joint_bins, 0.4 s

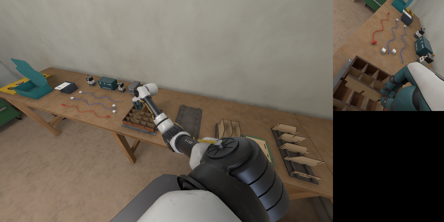R joints 36 13 76 28 -76 -26, 616 -287 124, 4 1 -100, 92 39 4, 0, tips 14 39 124, 24 52 126, 6 53 125, -10 43 56, -22 42 51. Torso joints 450. Base. Head -42 46. Camera 53 -57 704, 52 -46 -73, -66 -75 0

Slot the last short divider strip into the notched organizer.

139 124 107 137 130 104 0 128 128 128 128 128 128 128 128 128 128 128 128 128 128 128 128 128 128 128 128 128
